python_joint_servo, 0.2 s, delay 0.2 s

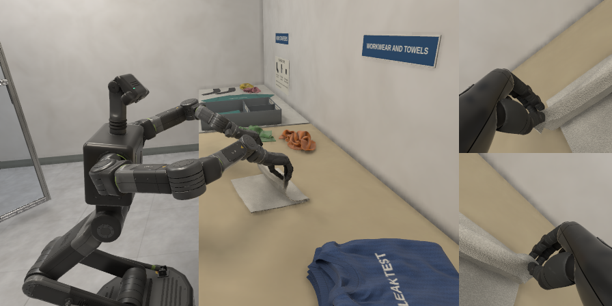R joints 113 38 -101 93 55 -50 60, 680 -131 914, 29 6 -95, 93 20 30, 0, tips 15 44 122, 19 61 126, 3 57 126, -13 51 122, -27 53 110. L joints 113 35 -96 106 46 -74 80, 623 110 926, 30 1 -95, -95 -3 -30, 0, tips 15 -39 125, 21 -54 126, 5 -54 126, -12 -47 121, -28 -49 109. Torso joints 164. Base. Camera 389 -1172 1458, 8 92 -37, 99 -11 -6
right.servo_j([1.980, 0.660, -1.760, 1.616, 0.953, -0.876, 1.046])
right.gripper.move(0.000)
right.move_thumb(0.015, 0.044, 0.122)
right.move_index(0.019, 0.061, 0.126)
right.move_middle(0.003, 0.057, 0.126)
right.move_ring(-0.013, 0.051, 0.122)
right.move_little(-0.027, 0.053, 0.110)
left.servo_j([1.971, 0.615, -1.672, 1.843, 0.805, -1.297, 1.403])
left.gripper.move(0.000)
left.move_thumb(0.015, -0.039, 0.125)
left.move_index(0.021, -0.054, 0.126)
left.move_middle(0.005, -0.054, 0.126)
left.move_ring(-0.012, -0.047, 0.121)
left.move_little(-0.028, -0.049, 0.109)
torso.move(0.164)
base.move(0.000, 0.000, 0.000)

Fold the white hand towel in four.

right.servo_j([1.967, 0.690, -1.771, 1.678, 1.017, -0.920, 1.017])
right.move_thumb(0.019, 0.070, 0.108)
right.move_index(0.020, 0.040, 0.117)
right.move_middle(0.005, 0.046, 0.120)
left.servo_j([1.934, 0.623, -1.672, 1.911, 0.852, -1.354, 1.439])
left.move_thumb(0.020, -0.076, 0.105)
left.move_index(0.019, -0.032, 0.116)
left.move_middle(0.005, -0.043, 0.121)
